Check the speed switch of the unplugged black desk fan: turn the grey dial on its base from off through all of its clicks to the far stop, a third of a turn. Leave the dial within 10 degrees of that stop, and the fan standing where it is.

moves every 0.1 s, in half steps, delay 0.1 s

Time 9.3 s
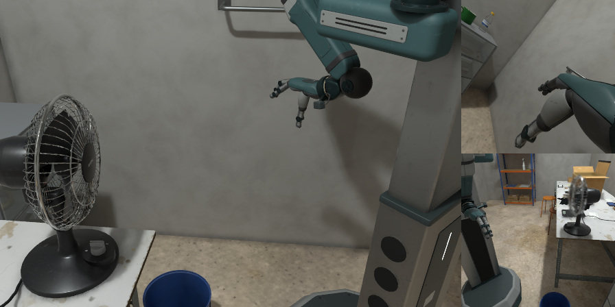C529 R540621528466588533445453569096t515488623i521606624m504606625e535525541

hold
Rm500498500
Ri498500500m500481499
Ri496500500m500456485
Ri495500500m501445462
Rm502458456
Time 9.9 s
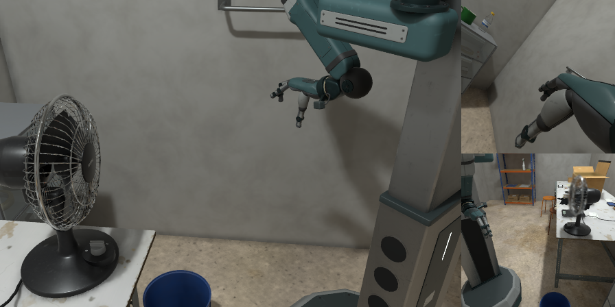C529 R540621528466588533445453569081t515488623i518606624m504562610e535525541

Ri498500500m502482468
hold
Rm500499494
Rm500500496
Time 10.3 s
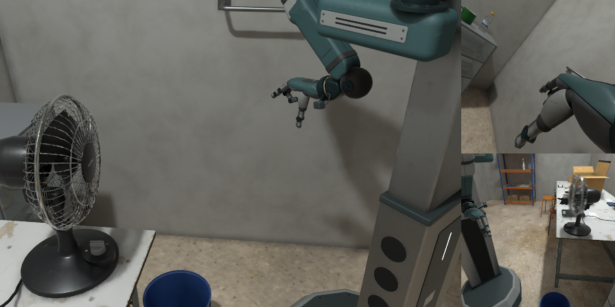C529 R540621528466588533445453569072t515488623i516605624m506544578e535525541

R500506500
R500520500m500500498e500520500
R500536500e500536500
R500544500e500544500
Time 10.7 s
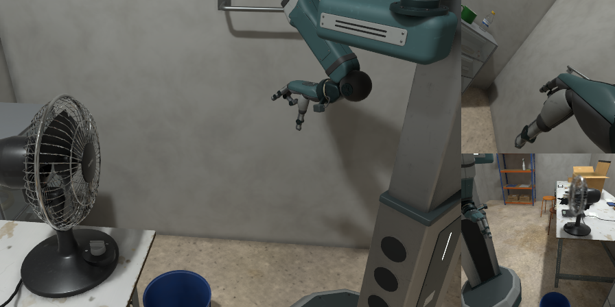C529 R540625528466588533445453569072t515488623i516605624m506544574e535529540

R500544500e500544500
R500540500e500540500
R500524500e499526502
hold
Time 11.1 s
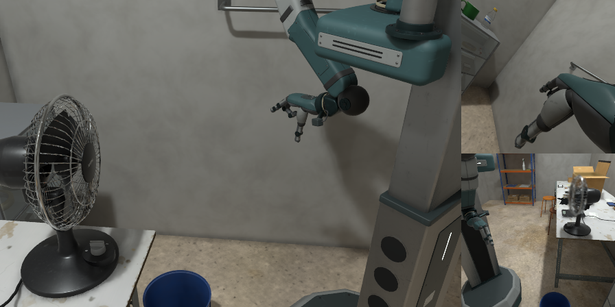C529 R540634528466588533445453569072t515488623i516605624m506544574e535537540

hold
hold
R500502500
hold
R492504498500498500500t500504501i500496501
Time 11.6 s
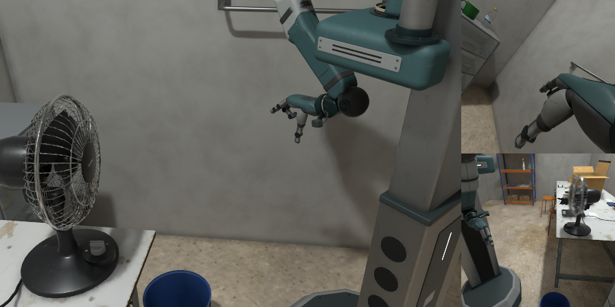C529 R540633528466588533445453569072t515488623i516605624m506544574e535537541

R475508495502492501500t500519504i500481504m500500498
R455512491503484502500t500504501i500496501m501500500
R434514484503476502500m500500501
R420518476503472502500t500497499i500502499m500500501
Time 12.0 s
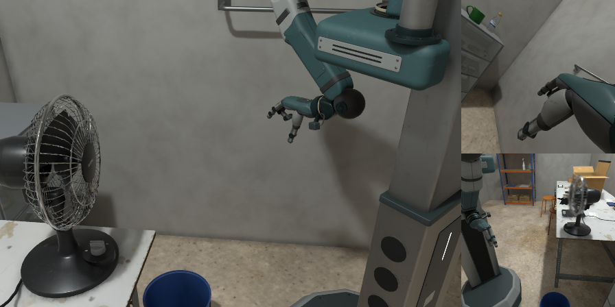C529 R534635527463587532440451564057t515497625i516596626m506544574e529537534

R412518469503470502500t500513502i500486502m500500498
R409518463505470503500t500504500i500497500m500499500
R407518457504470505500t500514501i500487501m500500499
R410516452503470504500t500495498i500505498m500500501
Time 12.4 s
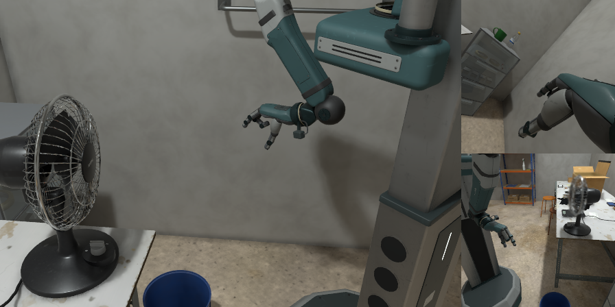C529 R512640519454585525428448546049t515503626i516590627m506543574e518535520

R411514446503472504500t500498499i500502499
R416514442503472504500t500507500i500494500m500500499
R418512438503474504500t500500499i500499499m500500501
R420510435503474504500t500502499i500498499
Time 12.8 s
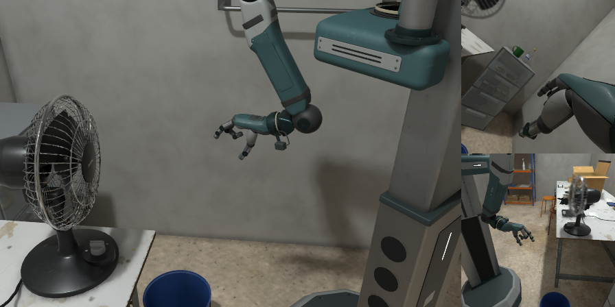C529 R496643509449584518422446531045t515506625i516587626m506543573e511533506

R423510429503474504500t500500499i500501499m500500501
R426510427503476504500t500513500i500487500m500500499
R430508424503476504500t500502500i500499500m500501500
R433506424503478504500m499500500
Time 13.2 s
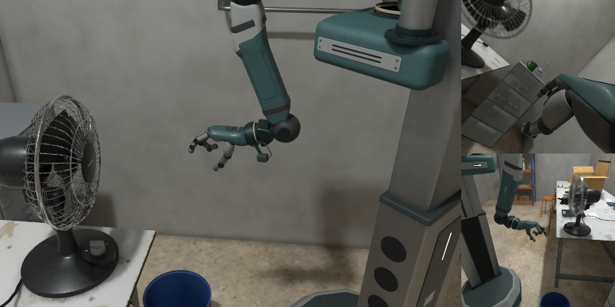C529 R479645495444582510419443515037t515511625i516581626m506543574e507533492

R435506420502478505500m500500501
R438506418502478505500
R442504415502480505500
R443502413502480505500
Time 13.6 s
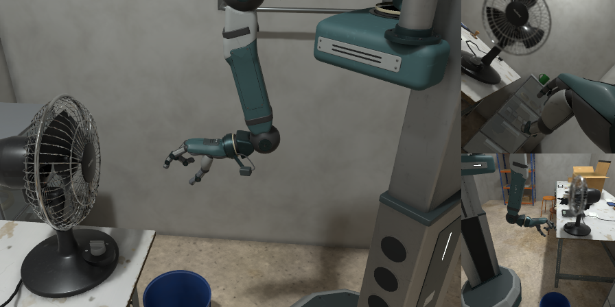C529 R465646478440580503420440501043t515507624i516586625m506544575e506534479

R444502412503480504500
R447502411503480504500
R450500408502482505500
R453500407500482504500
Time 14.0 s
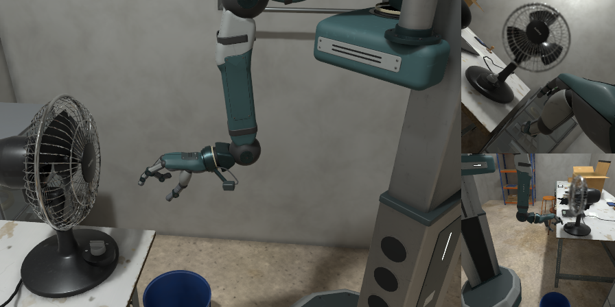C529 R452647459437578495423437489043t515507624i516586625m506544575e507535468

R453500407500482504500
R456498411502484505500
R462498420502486505500
R471498433500488504500
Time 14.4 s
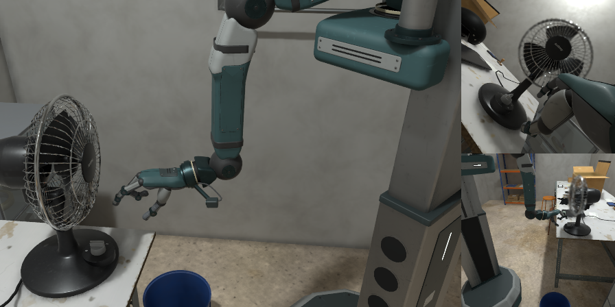C529 R442647441436576488427435479043t515507624i516586625m506544575e510538459

R477498451501492503500
R485498469501496503500
R494498485499498502500
hold
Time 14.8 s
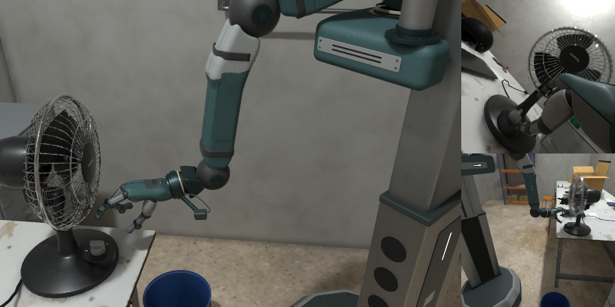C529 R437646432435574485430433475043t515507624i516586625m506544575e511540456

hold
hold
R496514500504500497500
R492528498507498495500
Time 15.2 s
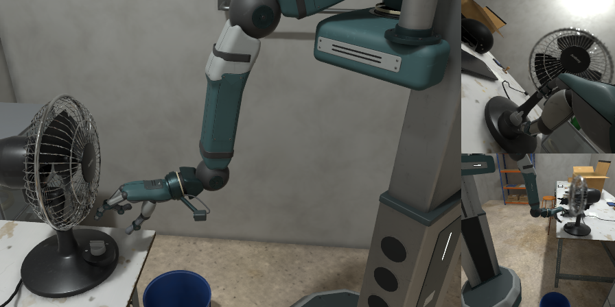C529 R437648431436575486429435474043t515507624i516586625m506544575e511541456

R489532496508498493500
R492520498
R498506499501500498500
hold
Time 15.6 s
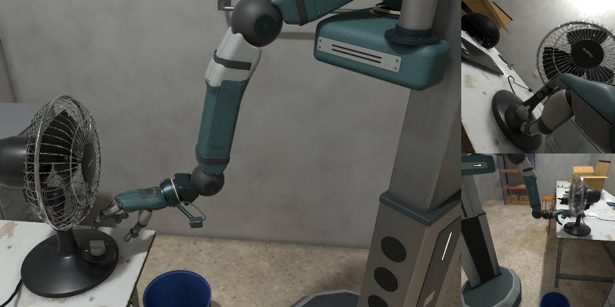C529 R435652431438577488428437472043t515507624i516586625m506544575e512544456

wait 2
Rt500505500i500496500m500500499
Rt500515499i500485499m500500497
Rt500506500i500494500m500500499
Rt500505500i500495500
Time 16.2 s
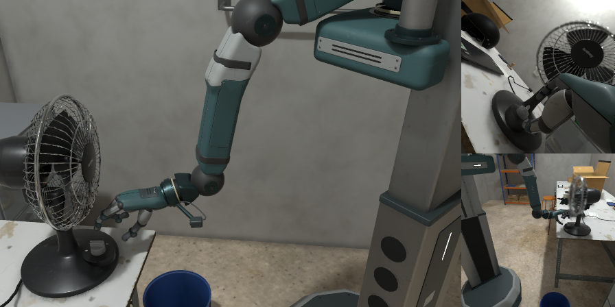C529 R435652431438577488427437472028t515517624i516576625m506544573e512544456

Rt500498500i500503500m500500502
Rt500498500i499500500m500500501
Rt500499500i500501500
R499500502t500501500i500499500
R499500506492504498500t500501500
R500500509486506497500
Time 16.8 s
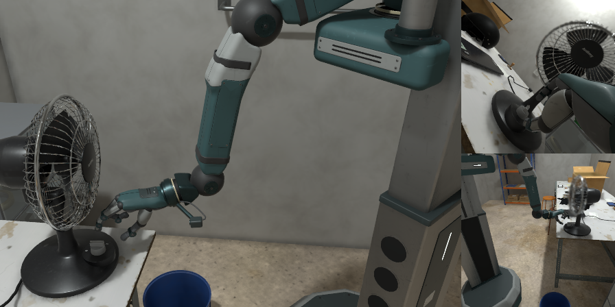C529 R435652431438577487427437474030t515516624i515577625m506544574e512544456

R501500507488504498500t501509499i501491499m500500499
R501500503494502499500t500501500i500499500m499500500
Rt501514498i501488498m500500498
Rt499497501i499504501m500500501
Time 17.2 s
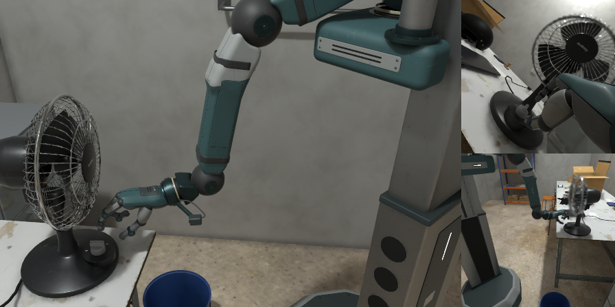C529 R435652432439577484426437479022t516521624i516572625m506544573e512545457

hold
hold
R500498500t500497500
hold
Re496498500
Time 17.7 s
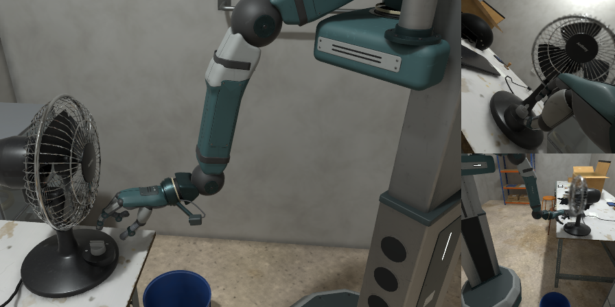C529 R435652432439577484426437479027t515518625i515576626m506544575e512544457

Re494496499
R500498500e492496498
Re492496498
Re492496498
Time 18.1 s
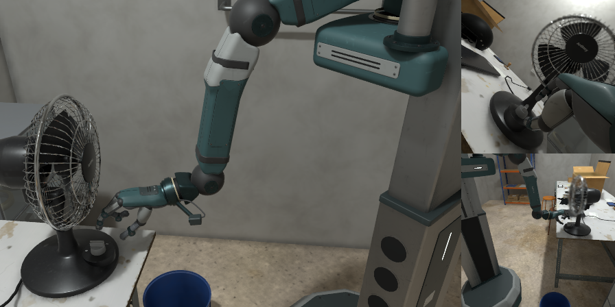C529 R435652432439577484426436479028t515517624i515576626m506544575e510544456

Re492496498
Re492496498
Re493496496
Re494498499
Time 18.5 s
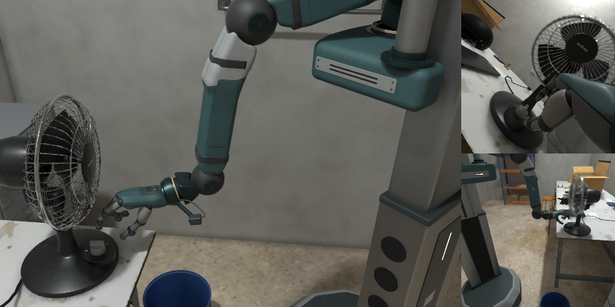C529 R435652432439577484426437479028t515517624i515576626m506544575e509543456

Re496498500
R500500500e496500500
Re496500500
R500502500e497500501
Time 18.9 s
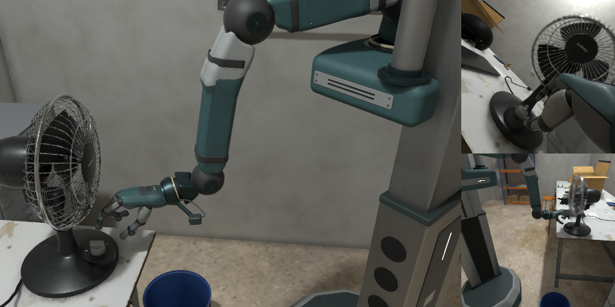C529 R435652432439577484426436479028t515517624i515576626m506544575e508543456

Re497500501
hold
hold
hold
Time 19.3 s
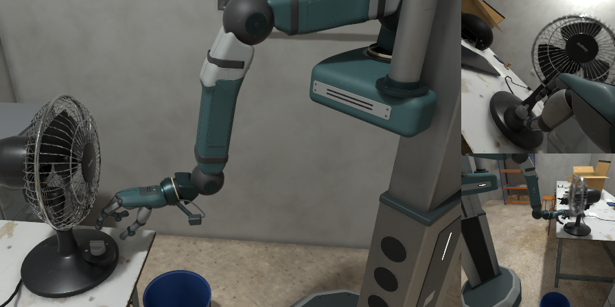C529 R435652432439577484426436479028t515517624i515576626m506544575e508543456

hold
hold
R498508499503500499500t500494500i500506500
R496516495508498498500t500489500i500510500
R492522493511496497500
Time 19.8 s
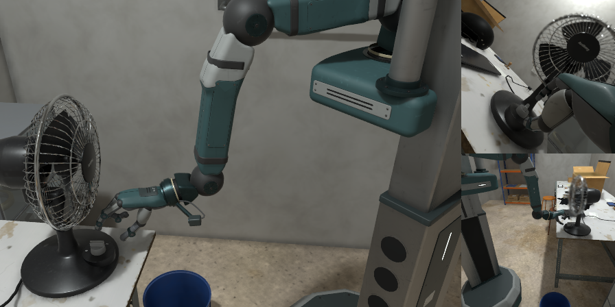C529 R435654432439578485425438477035t515513624i515581626m506544575e508544455

R489524491514496496500t500494500
R484524491511496497500
R483522490509496496500
R483518493507498492500
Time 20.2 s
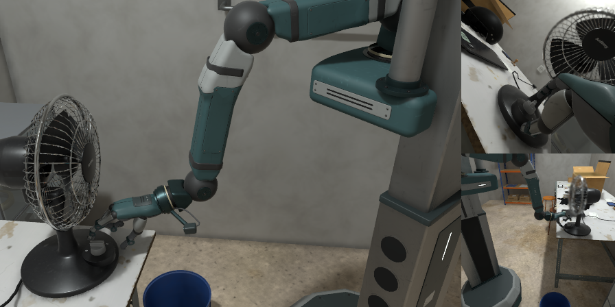C529 R432659430442581490424442470043t515507624i515586626m506544575e509548455

R487514495506498490500t500501500
R492510498506500485500t501511500i501491500m500500498
R495508497506500485500t500502500i500499500m500500499
R497504498504500489500t501515499i501486499m500500498
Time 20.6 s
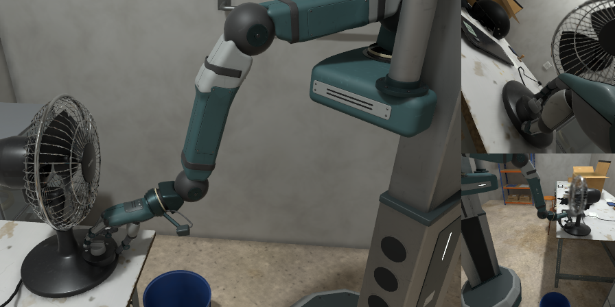C529 R430662429450586493419451467036t515512625i516582626m506544573e509548455

Rt500497500i500503500m500500501
Rt500496500
Rt500494500i499506500
Rt500499500i499500500
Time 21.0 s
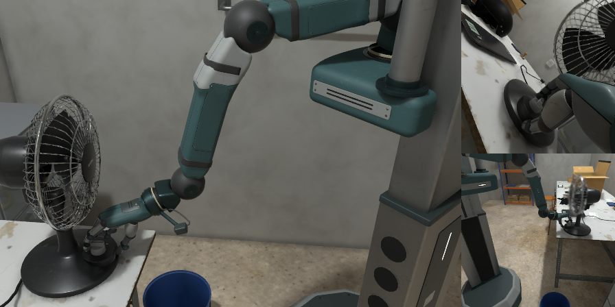C529 R430662429452588494418453467041t515508625i515585626m506544574e509547454

Rt500511499i500489499m500500499
R502498501t500505500i500497500m500500501
Rt500501500m500500501
Rt501513498i501486498m500500499
Rt502528495i503471494m500500497
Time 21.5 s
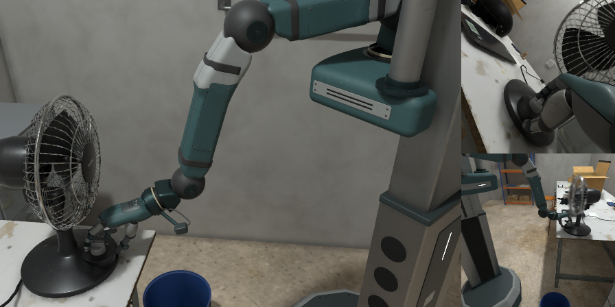C529 R430662429452588494418453467035t515512624i515582626m506544575e509547454

Rt503538489i504462488
Rt503534491i504466490m500500497
R499502502497502501500t502531492i503469492m500500497
R499502506492506498500t502524495i503477495m500500497
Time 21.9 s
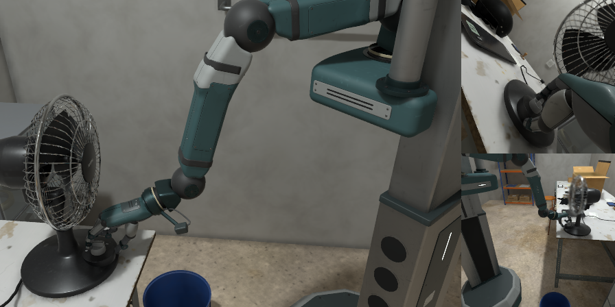C529 R430661429452587493418452467029t515516624i515576625m506544570e509546454

R497504510484510496500t501515498i501486498
R498506512479512497500t501504500i501497500m500500501
R498506515476514498500t501501500i500499500m500500502
R501506514477512501500t500501500i500499500
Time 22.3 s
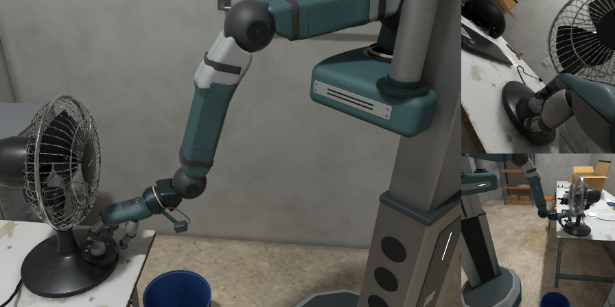C529 R430661430452587485416450480029t516516624i516577625m506544570e508547456

R503506511479510504500t500509499i500492499m500500504
R504506509478510506500t500521496i501481496m500500501
R508504511477510508500m500500498
R508504511478508511500i502480496
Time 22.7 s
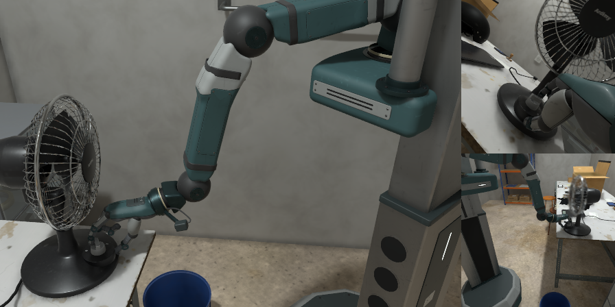C529 R431661431448582476417445492025t515520624i515575625m506544572e508551457

R507504508482506513500t500517496i503481496m500500497
Rt500511498i502489498m500500498
R502504501496500503500t499508499i501491499
R500504500t499508499m500500499
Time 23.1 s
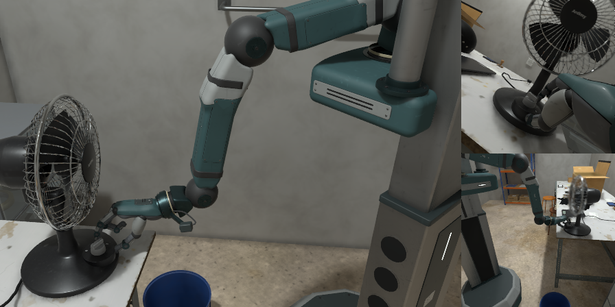C529 R432661432442576470420440501019t516524623i516572625m506544569e509555458

Rt499509498i501489498m500500498
Rt500510498
R497500501t500503499i500496499m500501500
R495494502t500499500i500501500m500500501
R497486501t500497500i500504500
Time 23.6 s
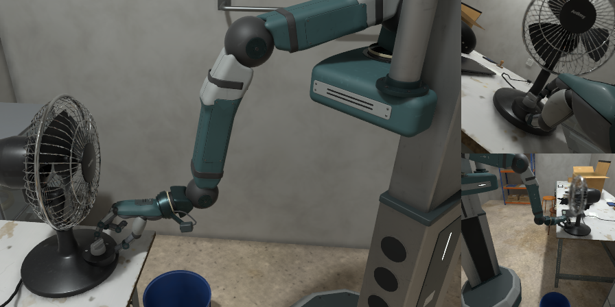C529 R432661432442576470420440501020t516523623i515572625m506544567e509554458

R502476501501500503500t500501500i500502500
R514468503503498504500t500499500i500503500
R530464508507498504500t500494500i500506500m500500501
R553460511512496507500t500488501i500509501m500500504
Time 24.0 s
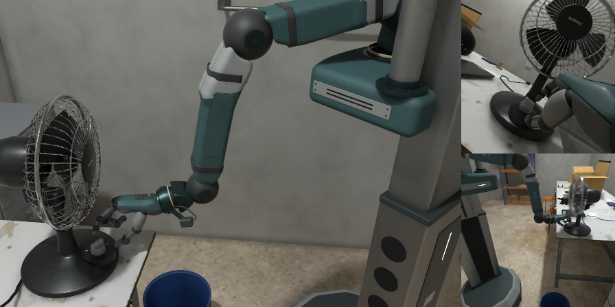C529 R435655433441576471421438499026t516520624i515577625m506544568e508548457

R573458513517494510500t500493501i500504501m500500505
R584460514521492512500t500490500i500508500m500500504
R583462516521494512500t500495500i500504500m500500503
R568470513517494511500t500491500i500509500
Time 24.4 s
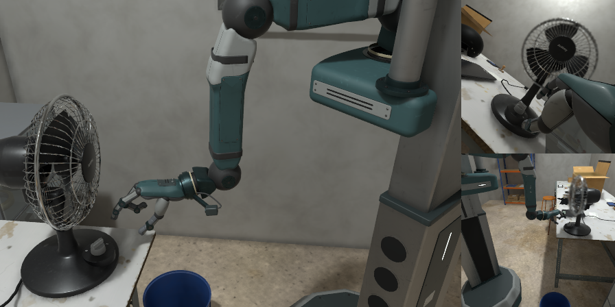C529 R449647436437575478426434488040t515510624i515585626m506544573e508538456

R551480508511496509500i500506500
R528490504
R509498500502500501500
hold
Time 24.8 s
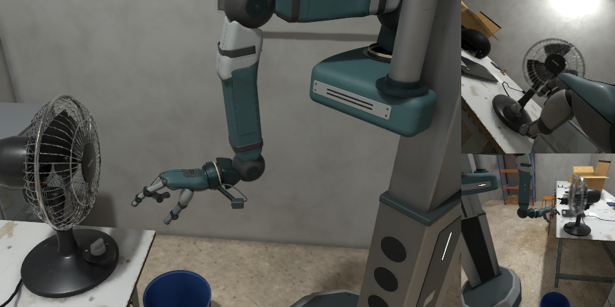C529 R458643438434573482429432482050t516502624i515592626m506543574e508536456

hold
hold
hold
hold
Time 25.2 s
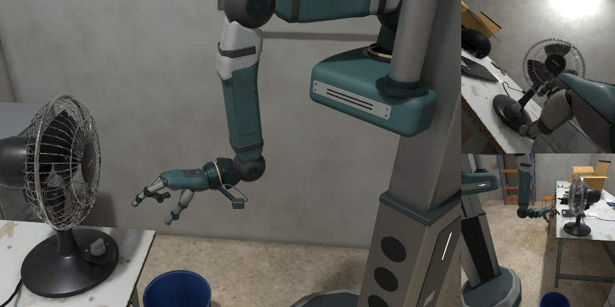C529 R457643438434573482429432481051t516502624i515592626m506543574e508536456

hold
hold
hold
hold
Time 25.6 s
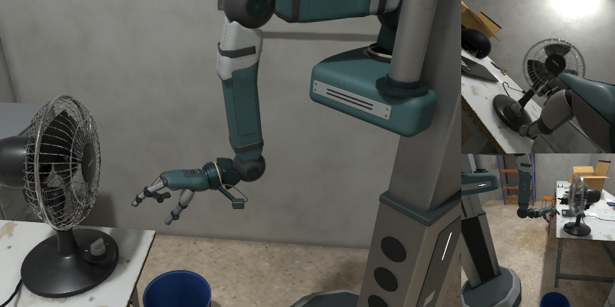C529 R457643438434573482429432481051t516502624i515592626m506543574e508536456

done
